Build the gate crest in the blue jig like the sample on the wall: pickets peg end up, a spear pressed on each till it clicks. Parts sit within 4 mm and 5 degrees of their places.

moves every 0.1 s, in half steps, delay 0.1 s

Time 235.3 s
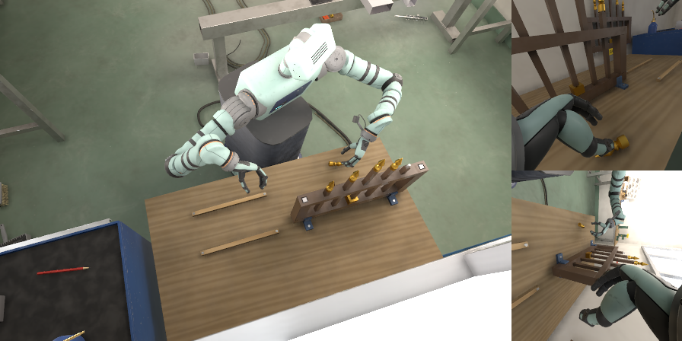C565 R503744345526571434593500537034t513516605i518562605m504562605e430769377 L595788395442582501501500600035t513484604i518437605m504437605e654775481

L500496503
hold
hold
L495516503
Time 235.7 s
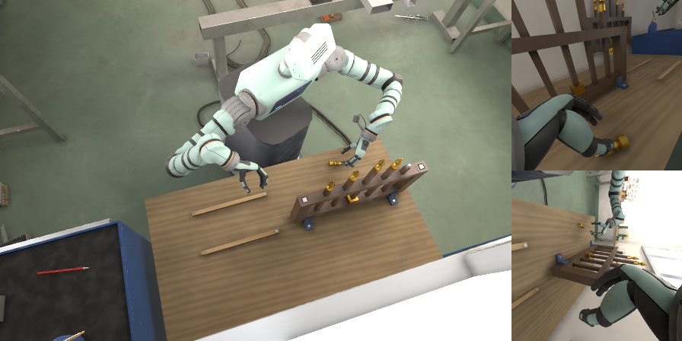C565 R503744345526571434593500537034t513516605i518562605m504562605e430768377 L595788395442582501501500600035t513484604i518437605m504437605e654775481

L490534502
L485548503500498500500
L482552503
L482544503
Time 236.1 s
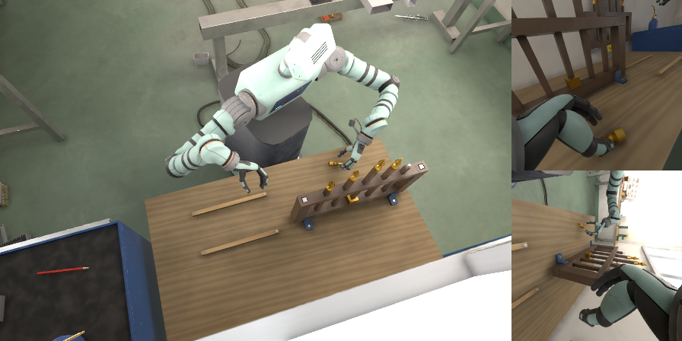C565 R503744345526571434593500537034t513516605i518562605m504562605e430768377 L593797395442582500501500600035t513484604i518437605m504437605e653779482

L482530503
L487514502
hold
L500498503
